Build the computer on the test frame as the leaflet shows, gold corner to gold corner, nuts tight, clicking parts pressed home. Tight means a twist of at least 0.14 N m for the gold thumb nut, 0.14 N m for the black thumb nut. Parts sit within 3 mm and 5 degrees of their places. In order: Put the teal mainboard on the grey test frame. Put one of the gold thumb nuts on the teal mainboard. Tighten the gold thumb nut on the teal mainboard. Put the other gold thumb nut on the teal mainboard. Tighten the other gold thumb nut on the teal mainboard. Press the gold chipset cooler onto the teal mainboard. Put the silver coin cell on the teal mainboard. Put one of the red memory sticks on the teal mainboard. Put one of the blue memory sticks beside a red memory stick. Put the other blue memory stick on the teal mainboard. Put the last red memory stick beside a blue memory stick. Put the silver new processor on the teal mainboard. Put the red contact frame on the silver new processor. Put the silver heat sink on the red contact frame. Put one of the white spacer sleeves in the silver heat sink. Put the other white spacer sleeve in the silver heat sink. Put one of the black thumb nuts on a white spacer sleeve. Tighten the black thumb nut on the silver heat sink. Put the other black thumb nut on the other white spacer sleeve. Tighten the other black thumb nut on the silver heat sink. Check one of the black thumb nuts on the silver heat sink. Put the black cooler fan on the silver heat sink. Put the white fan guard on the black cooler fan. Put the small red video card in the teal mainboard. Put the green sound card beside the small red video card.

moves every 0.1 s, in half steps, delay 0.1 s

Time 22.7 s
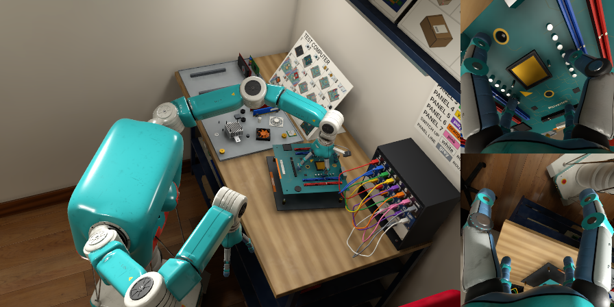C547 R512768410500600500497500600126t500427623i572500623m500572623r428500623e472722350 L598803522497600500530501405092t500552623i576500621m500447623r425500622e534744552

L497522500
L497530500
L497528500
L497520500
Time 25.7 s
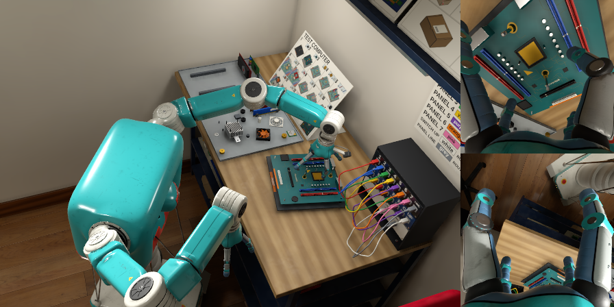C547 R512768410500600500497500600126t500427623i572500623m500572623r428500623e472722350 L598803522495600500530501405099t500556623i595500610m500443623r411500614e534744551

Li501500499r497500498
Lt500503501i498500502m500498501r502500501
Lt500508501i490500508m500492501r508500506
Lt500512500i482500512m500488500r515500509
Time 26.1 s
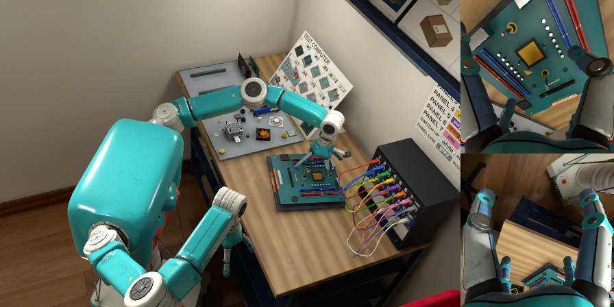C547 R512768410500600500497500600126t500427623i572500623m500572623r428500623e472722350 L598803522495600500530501405104t500559624i595500610m500442624r409500613e534744551

Lt500511499i480500511m500488499r516500509
Lt500508499i486500507m500492499r513500506
hold
hold
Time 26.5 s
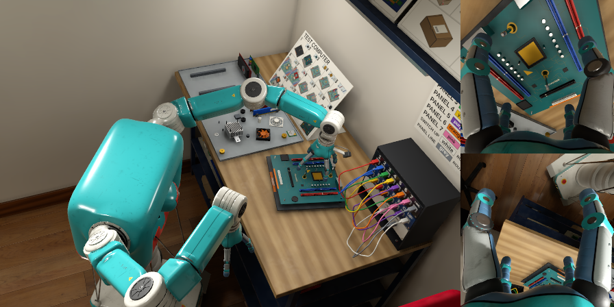C547 R512768410500600500497500600126t500427623i572500623m500572623r428500623e472722350 L598803522495600500530501405126t500572623i575500622m500428623r426500623e534744551

hold
L497472503500498500500t500495500i495500500m500505500r504500500
L494450511500494500500t500487500i487500500m500513500r512500500
L482462544501480499500t500488500i488500500m500512500r512500500
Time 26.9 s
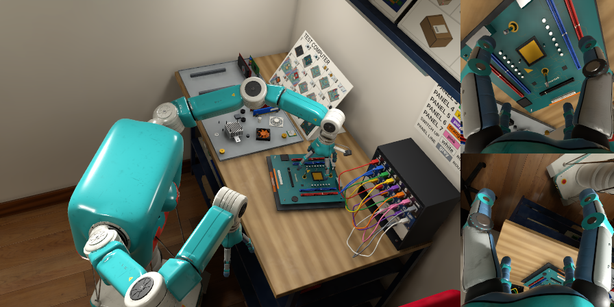C547 R512768410500600500497500600126t500427623i572500623m500572623r428500623e472722350 L598799523495600500531501405125t500569623i570500623m500431623r430500623e534743551

L469488577501464499500t500491500i488500500m500511500r511500500
L462514598501456499500t500494500i488500500m500511500r511500500
L460530603501452499500t500495500i488500500m500512500r511500500
L460536603501450499500t500495500i488500500m500511500r511500500
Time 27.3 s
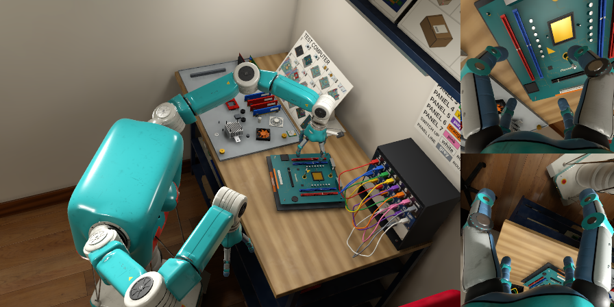C547 R512768410500600500497500600126t500427623i572500623m500572623r428500623e472722350 L591799540496600500556502417097t500557623i554500623m500446623r446500624e528739565

L458536605500450497500t500494500i488500500m500512500r511500500e451498578
L458536605500452497500t500493500i488500500m500512500r511500500
L457536603501452499500t500491500i488500500m500512500r512500500
L460536601501454499500t500491500i488500500m500512500r512500500
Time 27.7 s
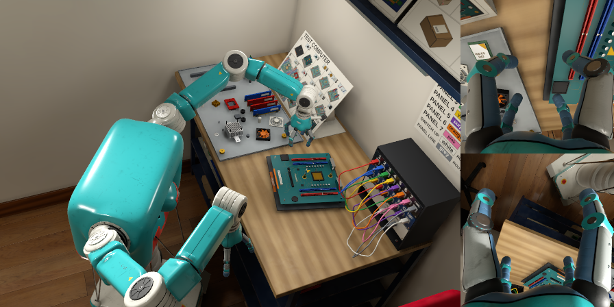C547 R512768410500600500497500600126t500427623i572500623m500572623r428500623e472722350 L582808563499600499583501444075t500549623i540500623m500460623r458500624e517739583

L462534592501458499500t500491500i488500500m500512500r512500500
L474532567501470499500t500488500i489500500m500512500r513500500
L485530538500482500500t500488500i495500500m500506500r506500500
L493520516500492500500t500487500i495500500m500505500r506500500
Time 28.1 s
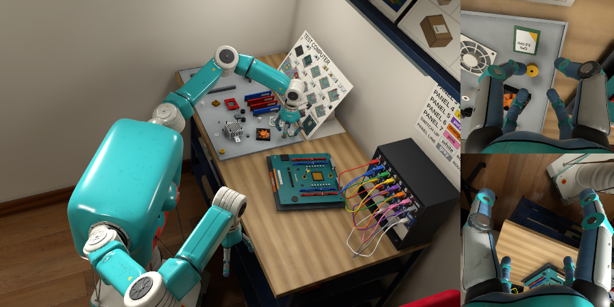C547 R512768410500600500497500600126t500427623i572500623m500572623r428500623e472722350 L576816580500600500595500468049t500536624i526500623m500474624r473500624e508741593

Lt500497499i496500499m500504499r504500499
Lt500493497i487500495m500513495r514500495
Lt500498499i498500499m500502499r503500499
Lt500491498i491500497m500509497r509500497
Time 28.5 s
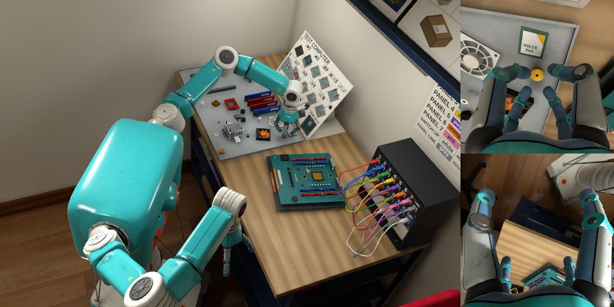C547 R512768410500600500497500600126t500427623i572500623m500572623r428500623e472722350 L575818581500600500596500470030t500526622i518500621m500482621r482500621e508742594

Lt500487496i486500493m500515493r515500493
Lt500501502i504500502m500495502r496500502
L500498500t500504503i510500504m500489504r490500504
hold
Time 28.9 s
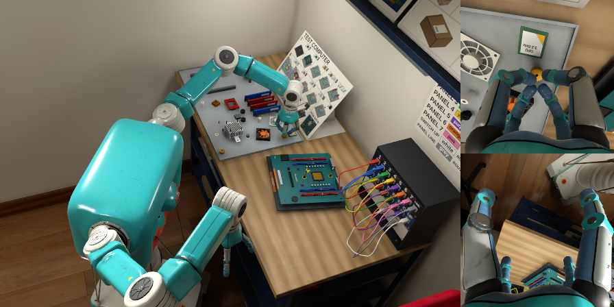C547 R512768410500600500497500600126t500427623i572500623m500572623r428500623e472722350 L575818581500600500595500470020t500520622i514500620m500486620r486500620e508742594

hold
hold
L497510500
L494524500r499500500
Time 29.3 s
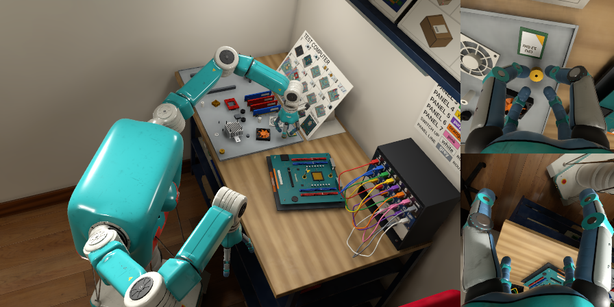C547 R512768410500600500497500600126t500427623i572500623m500572623r428500623e472722350 L575818581500600500595500470032t500523623i522500623m500477623r478500623e508742594

L497524500
L497518500
L497508500
hold
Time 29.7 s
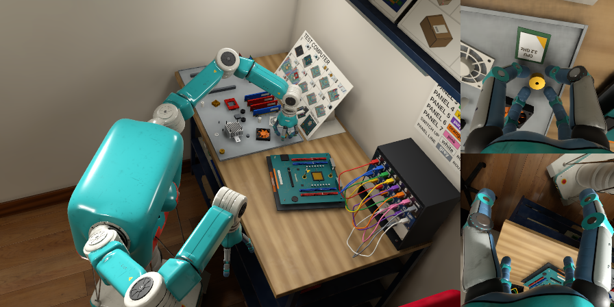C547 R512768410500600500497500600126t500427623i572500623m500572623r428500623e472722350 L575824581499600500595500470033t500523623i522500623m500477623r477500623e509744594

hold
Lt500494500i496500500m500505500r505500500
hold
Lt500494500i495500500m500505500r505500500
Lt500494500i495500500m500505500r505500500
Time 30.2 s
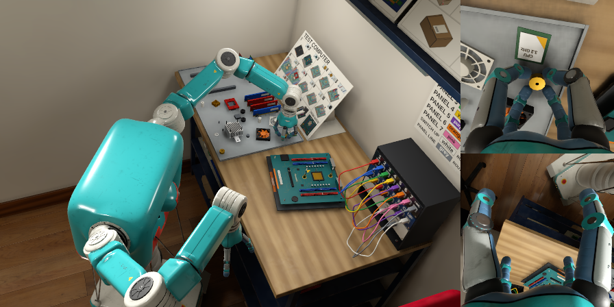C547 R512768410500600500497500600126t500427623i572500623m500572623r428500623e472722350 L575824581500600500595500470024t500518623i519500623m500481623r481500623e509744594

Lt500494500i495500500m500505500r505500500
Lt500499500i495500500m500503500r506500500
Lt500497499i498500499m500503499r502500499
Lt500490495i489500494m500513494r511500494
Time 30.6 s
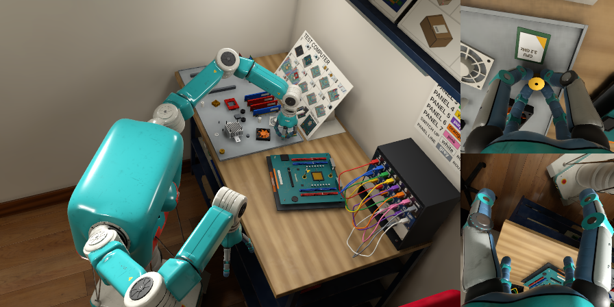C547 R512768410500600500497500600126t500427623i572500623m500572623r428500623e472722350 L575823581500600500595500470019t500516624i517500624m500483624r484500624e509744594

Lt500483491i479500488m500522488r520500488
Lt500481488i475500484m500527483r525500484
hold
hold
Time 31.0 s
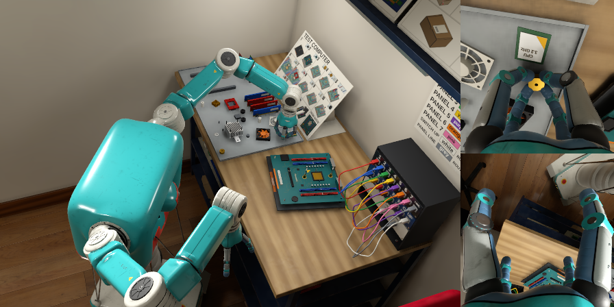C547 R512768410500600500497500600126t500427623i572500623m500572623r428500623e472722350 L575824581500600500595500470015t500513623i514500622m500484623r486500623e509744594

L500476500
L499454499500498500500
L496438493500492500500e490476499
L493436484500482500500
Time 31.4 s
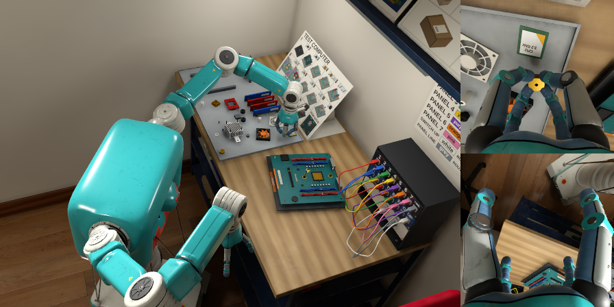C547 R512768410500600500497500600126t500427623i572500623m500572623r428500623e472722350 L575817580500600500596500472015t500513623i514500622m500485623r486500623e508743594

L487456465500464500500
L481478451500446500500
L477490444500438500500
L476494442500438500500
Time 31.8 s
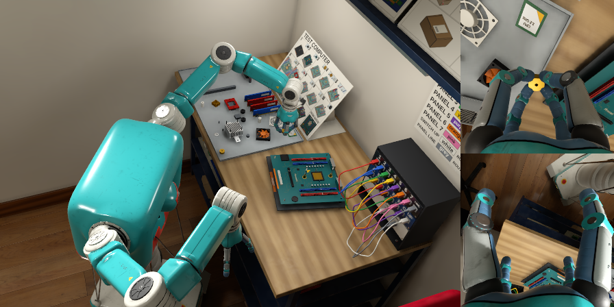C547 R512768410500600500497500600126t500427623i572500623m500572623r428500623e472722350 L572810572500600500600500503015t500513623i514500622m500485623r486500623e506738594

L477496441500438500500
L478498442499436501500
L477496441499436501500e507480484
L476496442500436500500
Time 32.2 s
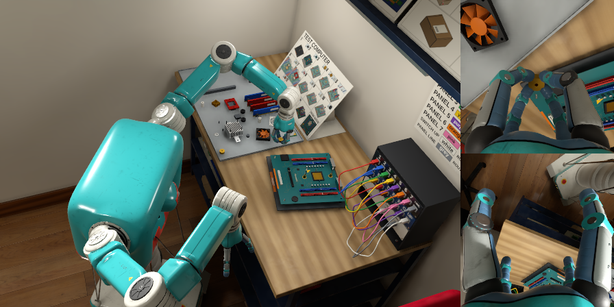C547 R512768410500600500497500600126t500427623i572500623m500572623r428500623e472722350 L567810559499600500587501549015t500513623i514500622m500485623r486500623e506736593

L478496445500440500500
L480498452500446500500
L484508465500460500500
L490516479499476499500
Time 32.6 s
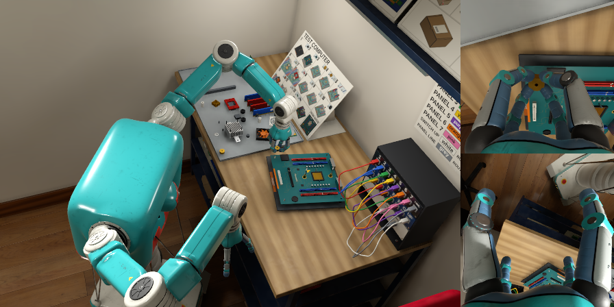C547 R512768410500600500497500600126t500427623i572500623m500572623r428500623e472722350 L563810548499600501559500581015t500513623i514500622m500485623r486500623e508733589

L497512492
hold
L499498499500500500500
hold
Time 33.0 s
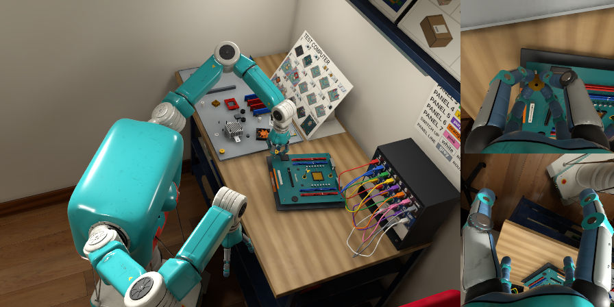C547 R512768410500600500497500600126t500427623i572500623m500572623r428500623e472722350 L562812546500600500553500585015t500513623i514500622m500485623r486500623e509733588

hold
L497506503
L497516503499500501500
L497520503
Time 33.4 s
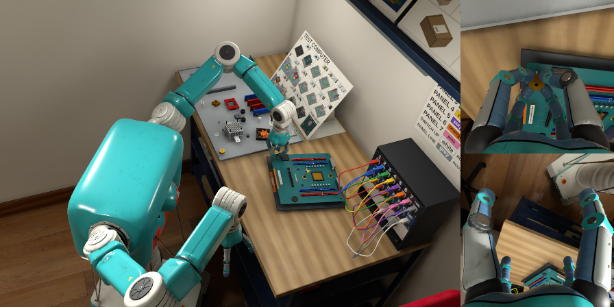C547 R512768410500600500497500600126t500427623i572500623m500572623r428500623e472722350 L562814546500600500553500585015t500513623i514500622m500485623r486500623e510733588

L499516501
L497510500t500483490i477499486m500526483r524499485
hold
hold
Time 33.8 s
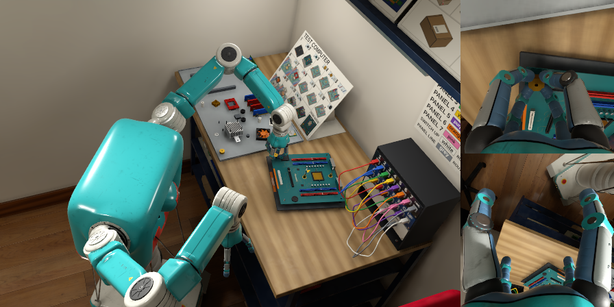C547 R512768410500600500497500600126t500427623i572500623m500572623r428500623e472722350 L562817546499600500553501585015t500513623i514500622m500485623r486500623e511734588

L497498503500548500500
L497498503501596499500e500504503
L497498503501612499500
L497498503500612500500
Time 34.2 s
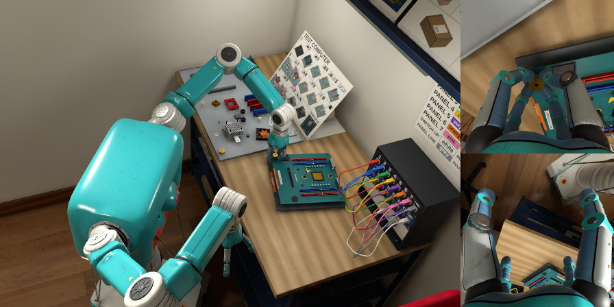C547 R512768410500600500497500600126t500427623i572500623m500572623r428500623e472721350 L562817545500600500585500552015t500513623i514500622m500485623r486500623e511735588

L497498503500614500500
L497498503501614499500e499506504
L496498504501614499500
L496498504500614500500
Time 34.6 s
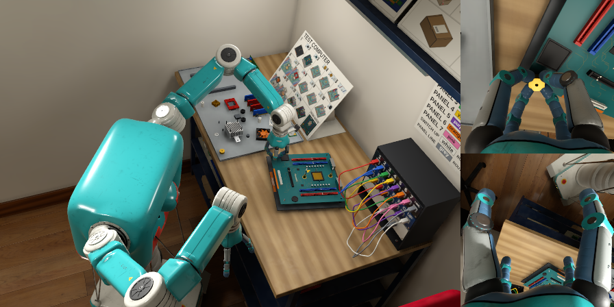C547 R512768410500600500497500600126t500427623i572500623m500572623r428500623e472722350 L562817545500600500595500469015t500513623i514500622m500485623r486500623e511737589

L497500506500614500500
L497498506500614500500e500506503
L497498506501614499500
L497500506501614499500
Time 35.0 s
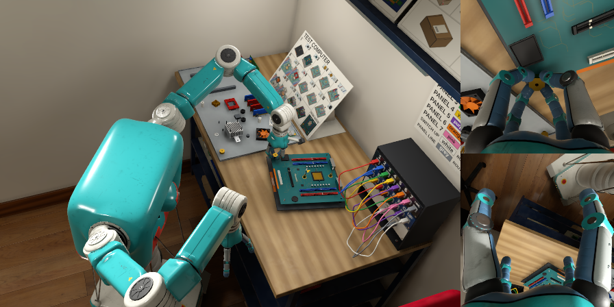C547 R512768410500600500497500600126t500427623i572500623m500572623r428500623e472722350 L562817545499600499538499408015t500513623i514500622m500485623r486500623e510738590

L497498506500614500500e500506503
L499498504500614500500
L499498504501614499500
L499498504501614499500e499502501
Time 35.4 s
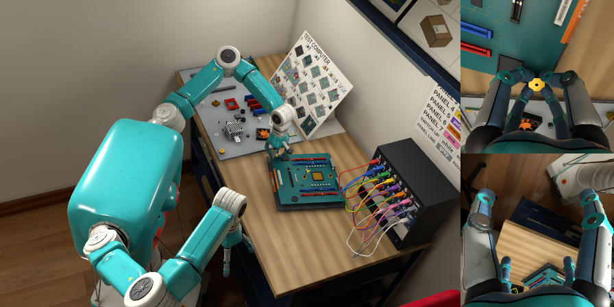C547 R512768410500600500497500600126t500427623i572500623m500572623r428500623e472722350 L562817545499600499455499411015t500513623i514500622m500485623r486500623e510740591

L499498504500614500500
L499498504500614500500
L499498504500614500500
L500500503500614500500t500487492i482500490m500520488r518500489e501504501
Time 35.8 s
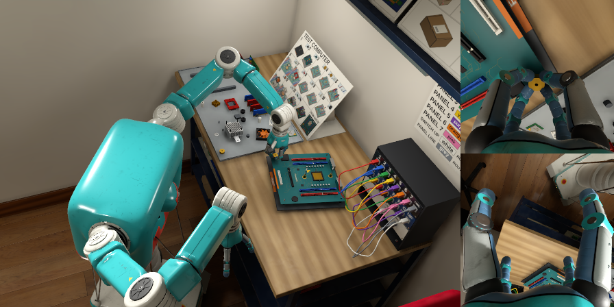C547 R512768410500600500497500600126t500427623i572500623m500572623r428500623e472722350 L562817545499600499403499477015t500513623i514500622m500485623r486500622e510741591

L500500503500614500500t500495498i494500497m500507497r507500497
L499498501501606499500t500501500i501500500m500499500r499500500
L499500501501566499500t500502500i502500500m500498500r498500500
L499500501500522500500t500503500i503500500m500498500r497500500
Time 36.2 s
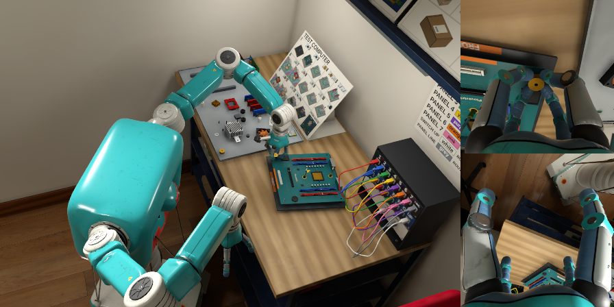C547 R512768410500600500497500600126t500427623i572500623m500572623r428500623e472722350 L562817546499600500416499554018t500514623i516500623m500483623r485500623e511742592

Lt500504500i503500500m500497500r496500500
Lt500505500i505500500m500496500r496500500
Lt500504500i502500500
L499496499500466500500i501500500m500499500r498500500
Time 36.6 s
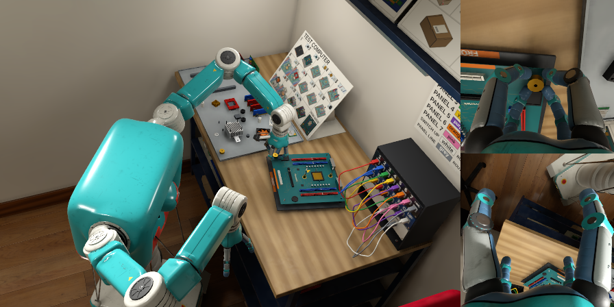C547 R512768410500600500497500600126t500427623i572500623m500572623r428500623e472722350 L562817546499600500418499557026t500519623i520500623m500480623r481500623e511743592

L499496499500422500500e499488496
L500496500500398500500
L499496501500392500500
L499498501500390500500
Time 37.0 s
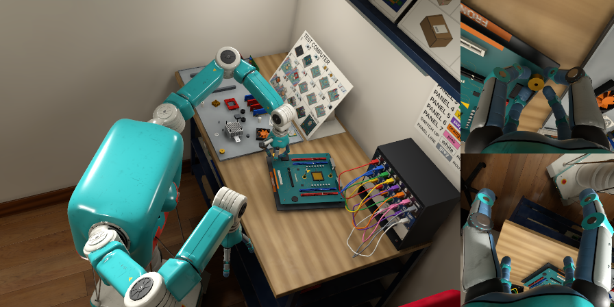C547 R512768410500600500497500600126t500427623i572500623m500572623r428500623e472722350 L562817546499600500400499501028t500521623i521500623m500479623r480500623e511741591

L497498500500390500500
L499496499500392500500e500492497
L500496500500390500500
L499496501500390500500
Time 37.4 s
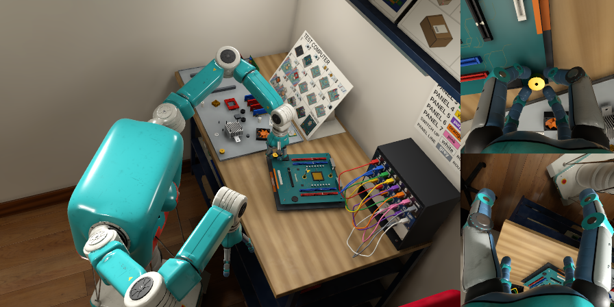C547 R512768410500600500497500600126t500427623i572500623m500572623r428500623e472722350 L562817546499600499432499427028t500521623i521500623m500479623r480500623e510741591

L497498500500392500500e499490496
L497496500500390500500
L499496499500390500500
L499498501500392500500
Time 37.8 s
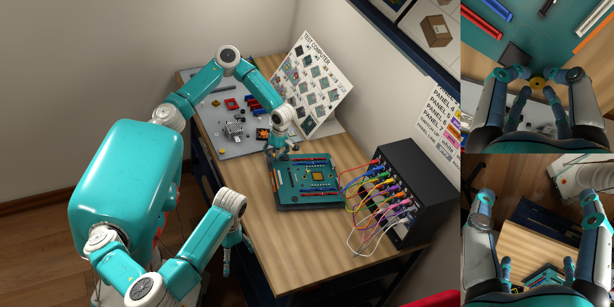C547 R512768410500600500497500600126t500427623i572500623m500572623r428500623e472722350 L562817546499600499509499400028t500521623i521500623m500479623r480500623e510739590

L499498501500392500500e501492496
L500496500500390500500
L500496500500390500500
L499498501500392500500
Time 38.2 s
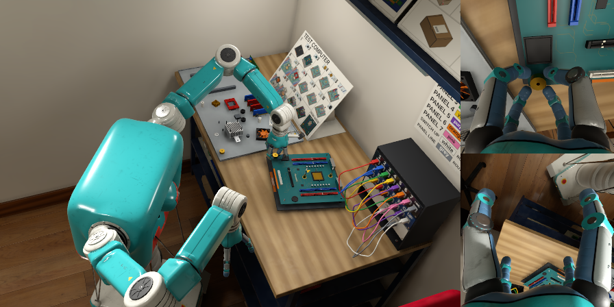C547 R512768410500600500497500600126t500427623i572500623m500572623r428500623e472721350 L562817546500600500580500440028t500521623i521500623m500479623r480500623e510738590

L497496500500390500500e501490493
L499496499500390500500
L499496499500390500500
L499498501500392500500e501490493
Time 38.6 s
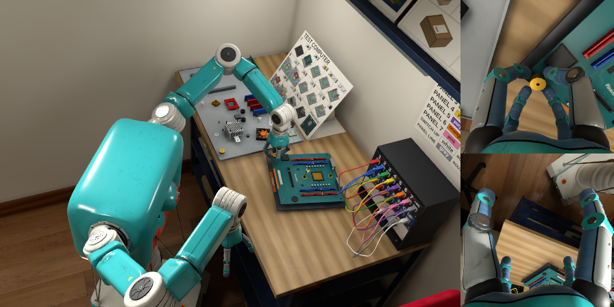C547 R512768410500600500497500600126t500427623i572500623m500572623r428500623e472722350 L562817546500600500598500519028t500521623i521500623m500479623r480500623e510736589

L499498501500392500500
L500496500500390500500
L499496501499390501500
L497496500499392501500e501506501
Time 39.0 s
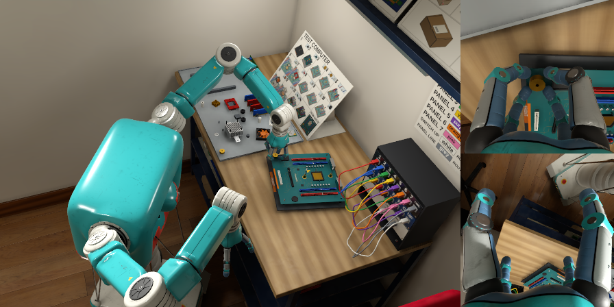C547 R512768410500600500497500600126t500427623i572500623m500572623r428500623e472722350 L562817546500600500552500585028t500521623i521500623m500479623r480500623e511734588

L497496500500392500500t500498500i499500500m500502500r501500500
L499498501500390500500t500495500i496500500m500505500r504500500
L500498500500392500500t500495500e503490491
L499496499500424500500t500495500i496500500m500505500r504500500
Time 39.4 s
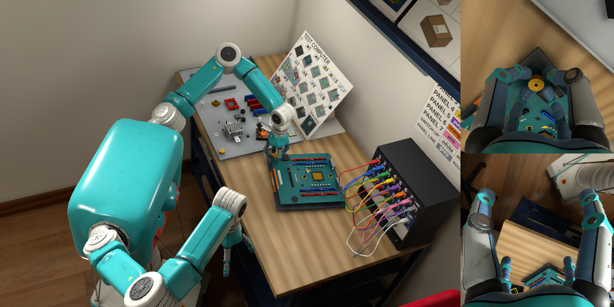C547 R512768410500600500497500600126t500427623i572500623m500572623r428500623e472722350 L562817546499600500472500596023t500518623i519500623m500481623r481500623e510735588

L499496501500468500500t500495500i496500500m500500499r504500500
L499498501t500499499i495500500m500500499r505500500
Lt500495497i494500497m500509496r506500497
L500498500500502500500t500489494i485500491m500520491r514500492
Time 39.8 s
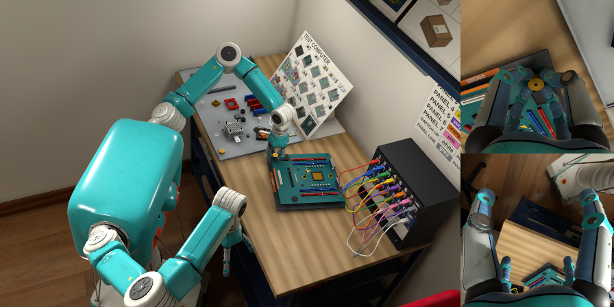C547 R512768410500600500497500600126t500427623i572500623m500572623r428500623e472722350 L562817546499600500450500586020t500515623i516500624m500481623r484500624e511733587

L500498500500534500500t500483490i477500484m500527484r522500485
L497496500500578500500t500483490i476500484m500527484r523500485
L499496499500602500500i476500485r522500486
L499496499500608500500e500504503
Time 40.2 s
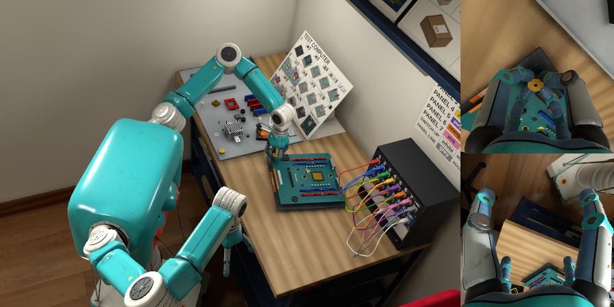C547 R512768410500600500497500600126t500427623i572500623m500572623r428500623e472722350 L562817546499600500486500599016t500512622i515500622m500483623r486500622e511734588

L496496499500610500500
L496496499500610500500i477499486r521499487
L496496499500610500500
L494496500500610500500e499506504
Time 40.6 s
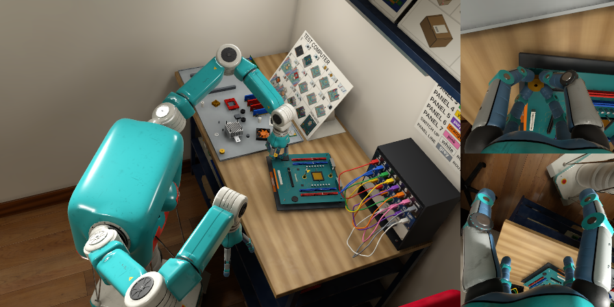C547 R513768410500600500497500600126t500427623i572500623m500572623r428500623e472722350 L562817546499600500564501577016t500512622i514500622m500483623r486500622e511736589

L494496500500610500500
L493496501500610500500i478499486r522499486
L493496501500610500500i477499486r522499486e497506506
L493496501500610500500i478499486r522499486
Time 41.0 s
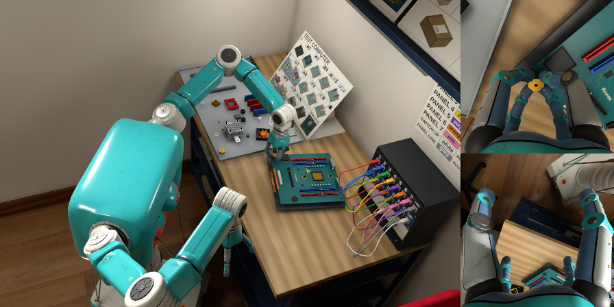C547 R513768410500600500497500600126t500427623i572500623m500572623r428500623e472722350 L562817545500600500600500504016t500513622i514500622m500483623r486500622e511738590

L493496504500608500500i478499486r522499486
L493496504501608499500i477498486r522498486e497502503
L493496504501610499500i477498486r522498486e497500503
L494496506500610500500i477498486r522498486e499504504
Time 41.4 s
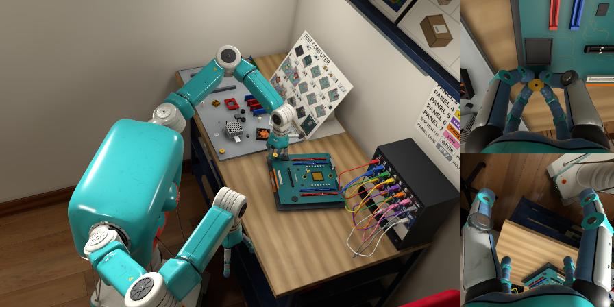C547 R512768410500600500497500600126t500427623i572500623m500572623r428500623e472722350 L562817545500600500570500428016t500513622i515500622m500483623r486500622e511739590

L496496507500608500500i477498485r522498486
L496496507501608499500i476498485r522498486
L497496506501610499500i476498485m501527484r522498486
L499496507500610500500i476498485m501526484r521498487
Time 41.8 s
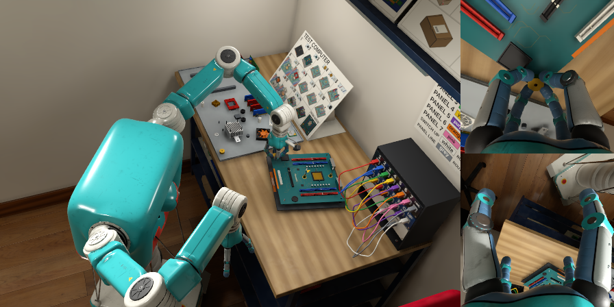C547 R512768410500600500497500600126t500427623i572500623m500572623r428500623e472721350 L562817545500600499494499400016t500513622i515500622m500483623r487500622e510740591

L500496506500608500500i476498485m501526484r521498487e500502500
L500496506501608499500i476498485m501527484r521498487
L501496504501610499500t500485491i476498485m501526484r521498487
L501496504500610500500i476498484m501527484r521498487
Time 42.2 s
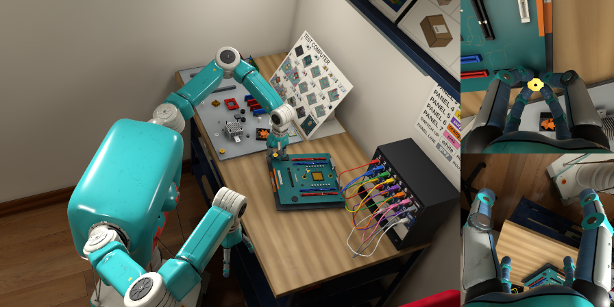C547 R512768410500600500497500600126t500427623i572500623m500572623r428500623e472722350 L561817545499600500422499438016t500513622i515500622m500483623r487500622e510742591

L501496504500608500500i476498484m501526484r521498487e500500500
L501496501499608499500t500486492i478498486m501524486r519498488
L501496501499610499500t500494497i489499495m501512495r509499496
L500496500501608499500t500501500i500500501m500500501r499500500
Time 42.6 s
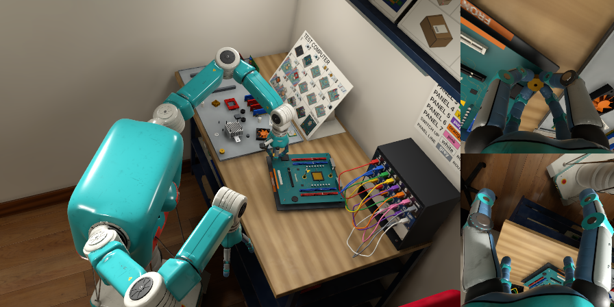C547 R512768410500600500497500600126t500427623i572500623m500572623r428500623e472722350 L561817546499600499401499516016t500513622i515500622m500483623r487500622e510742592

L501496499501576499500t500502500i501500500m500499500r498500500
L500498500500532500500t500503499i502500499m500497499r497500499
Lt500503499i504500499m500496499r497500499
hold
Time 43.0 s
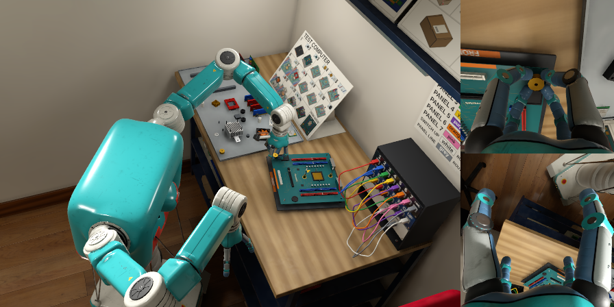C547 R512768410500600500497500600126t500427623i572500623m500572623r428500623e472722350 L562817546499600500418499558022t500516622i518500623m500481623r483500622e510744592

L499496499500498500500t500503500m500499500
L497496500500466500500t500502501r498500501
L499498501500422500500t500502501i501500501e500492497
L499498501500398500500t500502501r498500501
